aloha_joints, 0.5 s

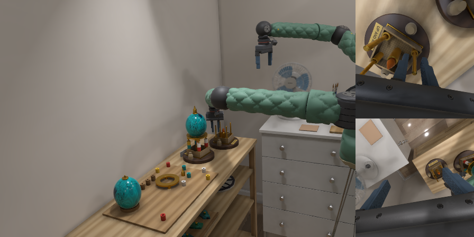R joints 119 40 -95 102 -66 99 -117, 726 -145 1328, 0 0 -100, 0 100 0, 110. L joints 94 18 -109 66 100 -75 -4, 968 50 928, 0 0 -100, 77 63 0, 26. Torso joints 697. Base. Camera -373 1497 1644, 73 -62 -30, -67 -74 -9
[1.637, 0.315, -1.905, 1.160, 1.754, -1.302, -0.074, 0.23, 2.076, 0.703, -1.660, 1.781, -1.153, 1.720, -2.049, 1.00, 0.697, 0.000, 0.000, 0.000]

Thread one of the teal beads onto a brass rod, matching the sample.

[1.658, 0.323, -1.889, 1.172, 1.759, -1.330, -0.070, 0.33, 2.076, 0.703, -1.660, 1.782, -1.153, 1.720, -2.049, 1.00, 0.697, 0.000, 0.000, 0.000]
